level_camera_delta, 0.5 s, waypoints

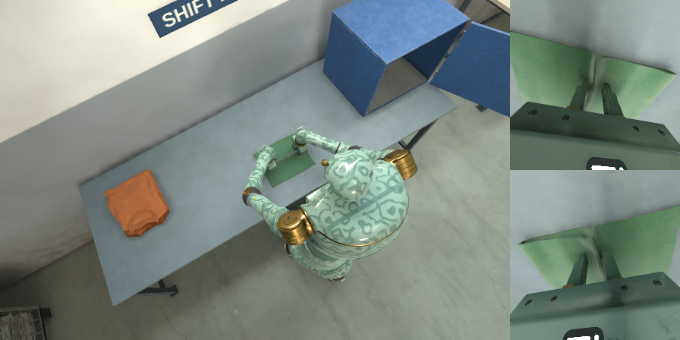R 90 1530 757, -10 99 5, 45 9 -89, 28. L -79 1530 668, 3 100 9, -47 -7 88, 27. Base. Camera 1547, -10 92 39, 99 11 0

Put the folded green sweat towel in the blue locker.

R497503508505500502483 L496503506505500503483 B500500500
